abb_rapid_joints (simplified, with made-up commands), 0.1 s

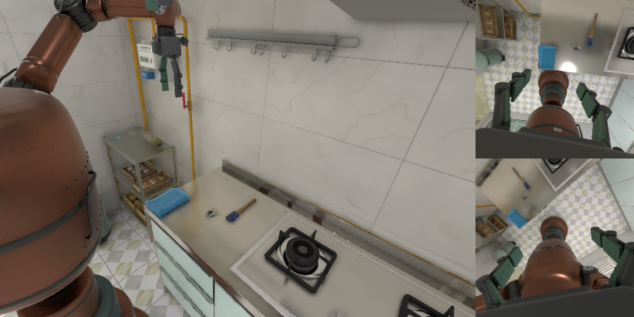R joints 165 49 -138 63 -22 112 -154, 412 -128 803, 0 0 -100, 0 -100 0, 138. L joints 142 72 -123 91 -49 91 -133, 484 248 568, 0 1 -100, 26 -96 -1, 99. Torso joints 471. Camera 338 -653 768, 39 78 -49, 91 -42 5
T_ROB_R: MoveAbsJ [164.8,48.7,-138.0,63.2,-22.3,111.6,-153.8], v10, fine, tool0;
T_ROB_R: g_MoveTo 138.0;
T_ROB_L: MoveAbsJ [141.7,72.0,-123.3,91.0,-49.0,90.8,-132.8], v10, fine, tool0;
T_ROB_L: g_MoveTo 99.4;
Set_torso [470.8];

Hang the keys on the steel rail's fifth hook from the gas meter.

T_ROB_L: MoveAbsJ [134.9,70.0,-122.5,93.9,-51.2,82.6,-125.6], v400, fine, tool0;
T_ROB_L: g_MoveTo 94.9;
